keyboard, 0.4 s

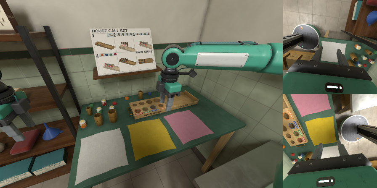R 107 296 386, 0 100 0, 28 0 -96, 50. L -391 297 243, 0 100 -2, -28 1 96, 50. Base. Head -15 32. Camera 1428, 0 53 85, 100 0 0

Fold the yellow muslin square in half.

R> a58 f44 w18 q1 L> d10 f45 w33 q1
